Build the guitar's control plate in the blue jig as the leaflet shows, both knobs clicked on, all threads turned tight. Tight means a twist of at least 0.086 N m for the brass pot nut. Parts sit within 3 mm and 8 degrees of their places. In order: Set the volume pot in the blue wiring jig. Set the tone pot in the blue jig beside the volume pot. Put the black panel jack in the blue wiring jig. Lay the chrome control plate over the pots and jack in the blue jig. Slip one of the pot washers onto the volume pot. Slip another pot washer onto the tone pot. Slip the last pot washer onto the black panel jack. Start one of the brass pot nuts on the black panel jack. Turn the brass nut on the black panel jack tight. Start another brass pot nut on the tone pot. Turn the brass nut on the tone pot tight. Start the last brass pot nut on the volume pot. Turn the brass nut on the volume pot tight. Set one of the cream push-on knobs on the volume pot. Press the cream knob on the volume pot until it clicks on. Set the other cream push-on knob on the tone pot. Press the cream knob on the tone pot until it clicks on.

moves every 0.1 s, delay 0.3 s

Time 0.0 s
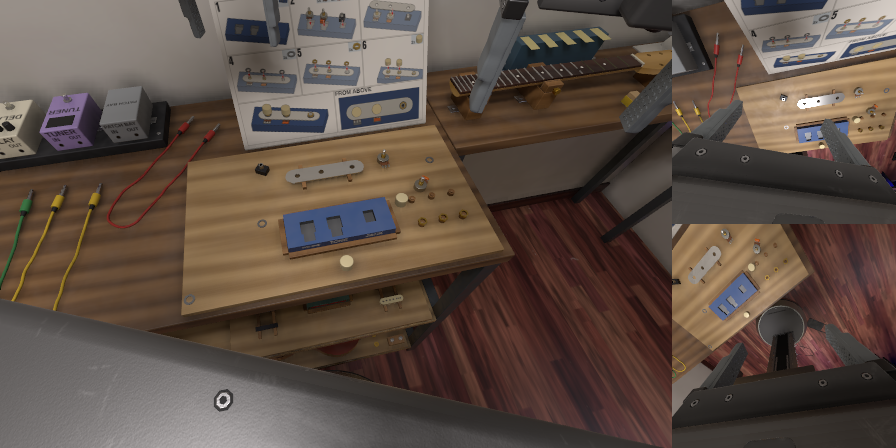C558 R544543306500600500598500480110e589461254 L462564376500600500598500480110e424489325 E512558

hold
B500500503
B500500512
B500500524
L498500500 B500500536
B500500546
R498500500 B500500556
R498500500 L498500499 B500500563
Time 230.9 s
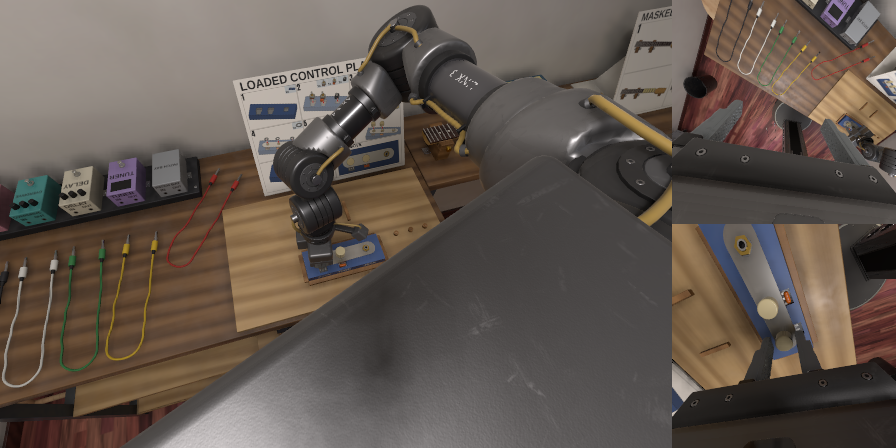C560 R491672327500600500512500401031e528572365 L370564303500600500581500558110e381488241 E464560

R500491499500500500528
R500479499
R500466500
R500458500e496465506
R500455500
R500457500
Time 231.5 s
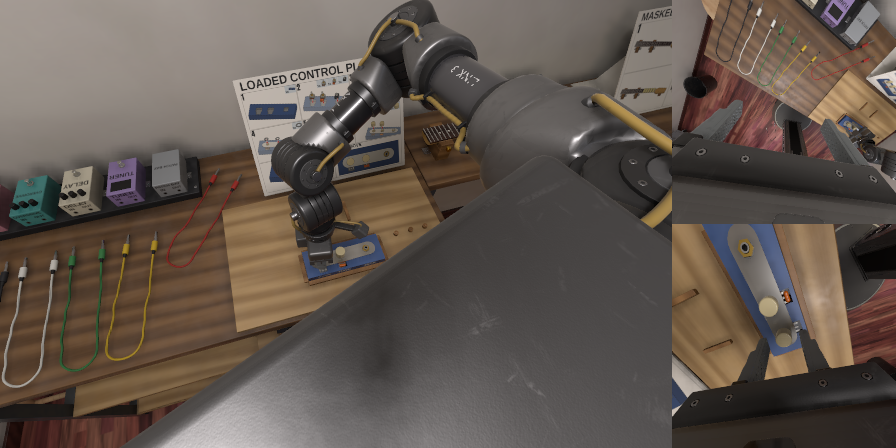C560 R490668327500600500512500401050e527569366 L370564303500600500581500558110e381488241 E464560

R501469500
R501480500
R501491500
hold
R500500500
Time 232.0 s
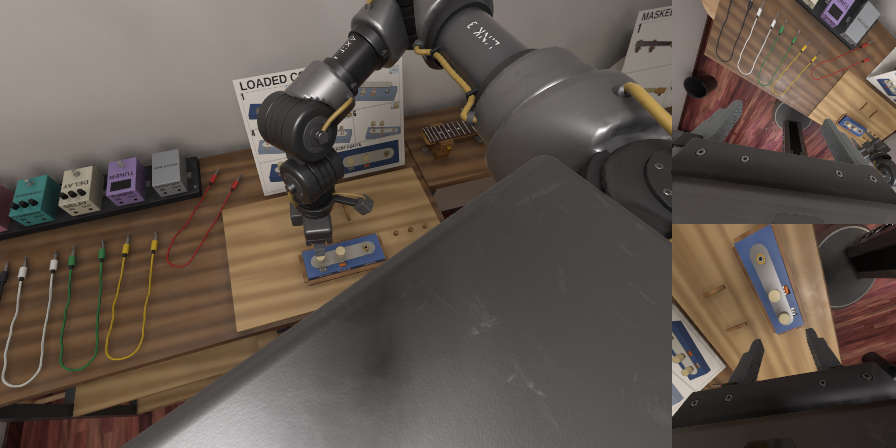C560 R490646327499600501512501401059e527552368 L370563303500600500581500558110e382488241 E464560

hold
hold
hold
hold
hold
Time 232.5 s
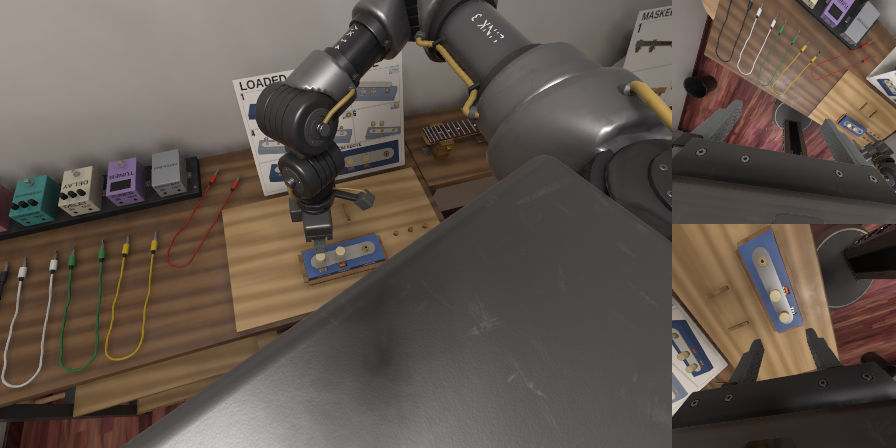C560 R491644327500600500512500401059e527550368 L370563303500600500581500558110e382488241 E464560

hold
hold
hold
hold
hold
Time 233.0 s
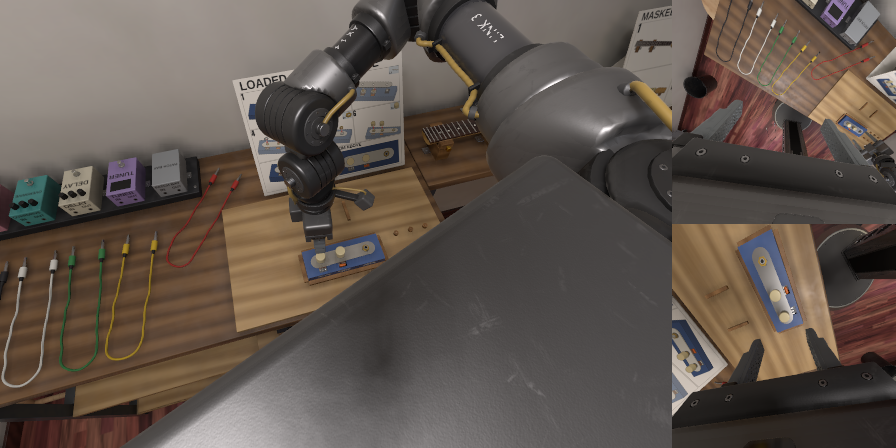C560 R491644327500600500512500401059e527550368 L370563303500600500581500558110e381488241 E464560

done
